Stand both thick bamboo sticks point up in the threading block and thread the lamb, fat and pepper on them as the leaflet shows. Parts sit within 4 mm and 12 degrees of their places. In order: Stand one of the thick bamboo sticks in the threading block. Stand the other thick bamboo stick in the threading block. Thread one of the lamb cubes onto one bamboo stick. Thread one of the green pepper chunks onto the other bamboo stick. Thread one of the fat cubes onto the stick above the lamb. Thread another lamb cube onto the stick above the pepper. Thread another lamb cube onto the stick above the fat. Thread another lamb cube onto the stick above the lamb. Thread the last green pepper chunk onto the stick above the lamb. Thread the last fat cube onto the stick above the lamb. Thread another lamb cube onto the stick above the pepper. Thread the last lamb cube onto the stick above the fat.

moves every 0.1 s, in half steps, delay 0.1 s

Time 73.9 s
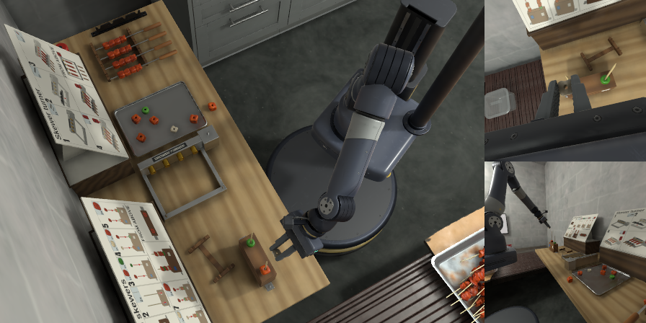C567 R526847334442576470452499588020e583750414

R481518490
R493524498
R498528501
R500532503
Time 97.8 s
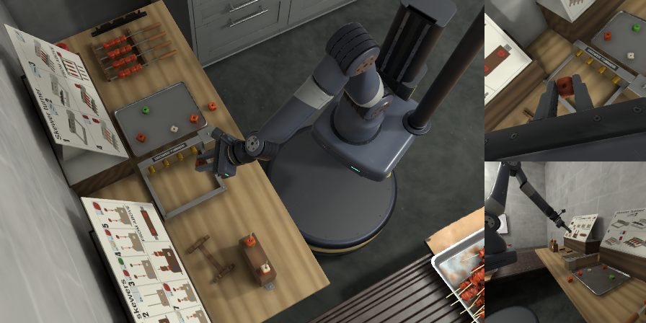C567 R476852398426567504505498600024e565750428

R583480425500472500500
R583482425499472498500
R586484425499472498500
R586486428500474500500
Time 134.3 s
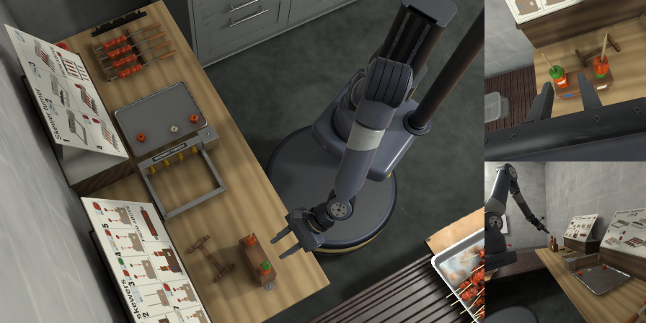C567 R528861343435568465451498587037e582753408

R441490586505492493496
R434494586505488493500
R433496588505484493500
R436498585505484493500
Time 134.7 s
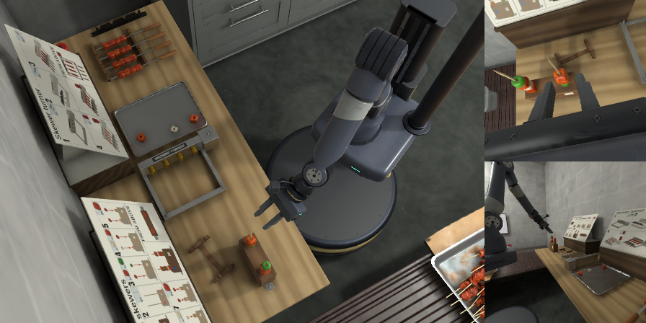C567 R518858360440572464446498584033e580748423

R436500585503482495500
R437502587502480496500
R438504588500480497500
R438506588500482497500
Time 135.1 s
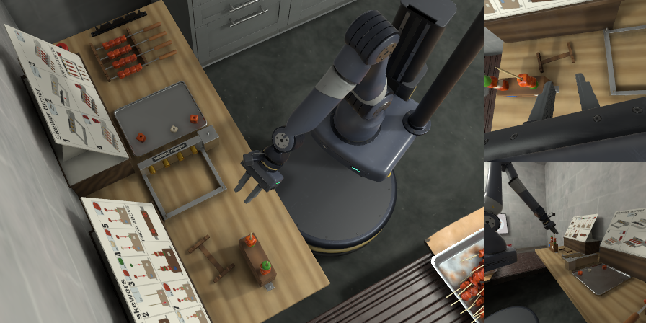C567 R504859381451575457433499574033e575746433

R440506587499482498500
R441508588498480501500
R441512588498480501500
R443514587498482501500
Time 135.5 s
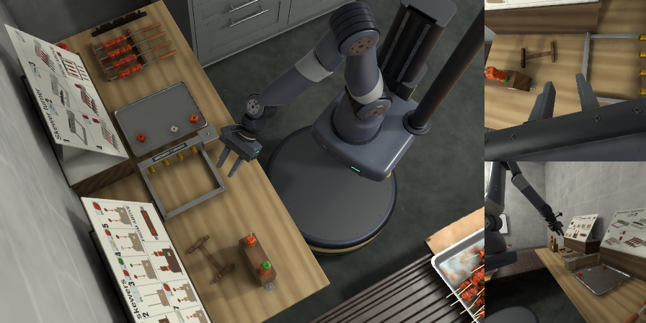C567 R493860397458575450424501565033e566748440

R442514590496484501500
R447516589497484503500
R448518588497484503500
R448520588497484503500
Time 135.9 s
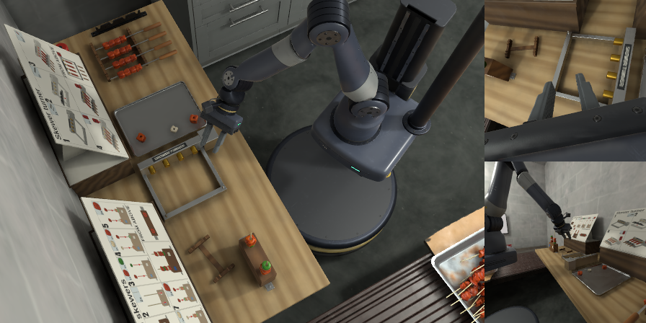C567 R481863417464573442416502554033e554753449

R449524592498484504500
R451526591498484504500
R451526591498484504500
R451528591498486504500
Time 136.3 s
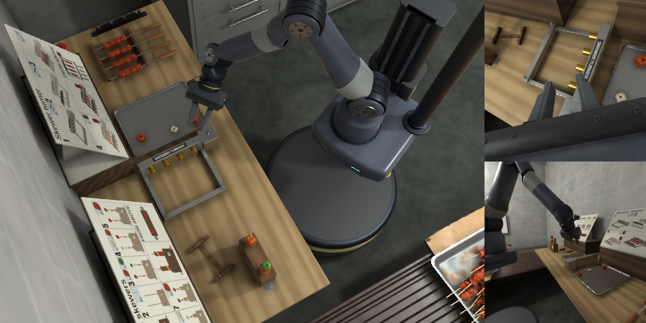C567 R469869439471571436409501542033e541762461

R454530591498486501500
R454534588498486501500
R454540583500490503500
R456554560500492503500
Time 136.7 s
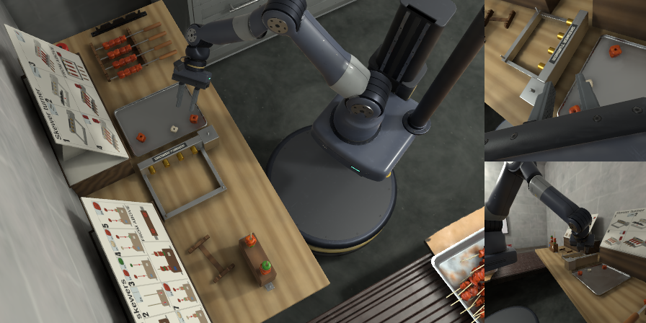C567 R459876459477569432405500532033e531776474

R458568537500494500500
R469574503502496499500
R482570476
R491554471503500500500
